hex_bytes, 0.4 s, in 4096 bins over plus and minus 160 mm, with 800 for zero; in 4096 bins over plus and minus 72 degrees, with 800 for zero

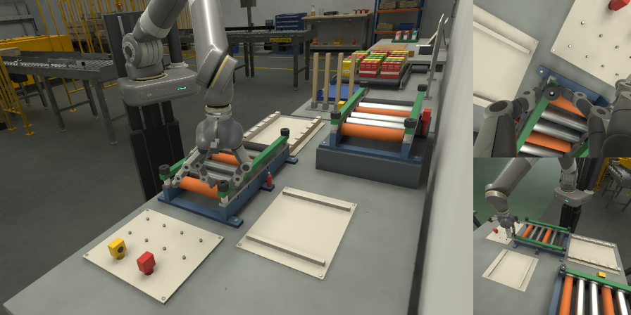R -69 412 685, -5 100 1, -99 -5 12, 37, tips 0 -31 175, 30 117 163, 0 29 178, -30 113 166. Base. Camera 538, -4 45 89, 100 8 0

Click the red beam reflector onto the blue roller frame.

8B28906DF7FF8017D6C168008008008008347D58008008008008337D5800800800
